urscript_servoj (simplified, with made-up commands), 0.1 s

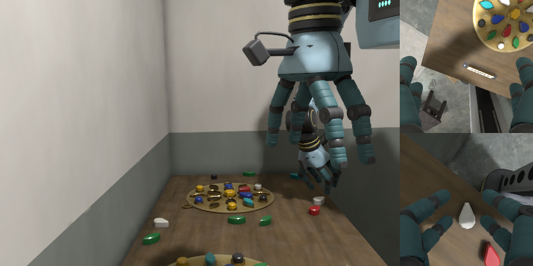R joints -51 52 -16 121 30 -78 -67, 45 -318 56, -41 -10 -91, -24 97 0, 36, tips 19 -26 131, 19 26 131, -19 26 131, -19 -26 131. L joints 73 43 -83 110 -103 89 -24, 431 137 289, 0 0 -100, 0 -100 0, 112, tips 19 66 131, 19 -66 131, -19 -66 131, -19 66 131. Torso joints 872. Base. Camera 702 488 374, -33 -93 -15, -94 33 -4
right: servoj([-0.8878, 0.9052, -0.2824, 2.1081, 0.5218, -1.3699, -1.1671])
right: rq_move(173)
right: set_thumb([0.019, -0.026, 0.131])
right: set_index([0.019, 0.026, 0.131])
right: set_middle([-0.019, 0.026, 0.131])
right: set_ring([-0.019, -0.026, 0.131])
left: servoj([1.2762, 0.7547, -1.4536, 1.9149, -1.7992, 1.5612, -0.4225])
left: rq_move(0)
left: set_thumb([0.019, 0.066, 0.131])
left: set_index([0.019, -0.066, 0.131])
left: set_middle([-0.019, -0.066, 0.131])
left: set_ring([-0.019, 0.066, 0.131])
set_torso([0.872])
set_base([0.000, 0.000, 0.0000])

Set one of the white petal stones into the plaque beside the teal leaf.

right: servoj([-0.8338, 0.8677, -0.3246, 2.0382, 0.5041, -1.3529, -1.1907])
right: set_middle([-0.019, 0.025, 0.131])
set_base([0.000, 0.000, 0.0001])
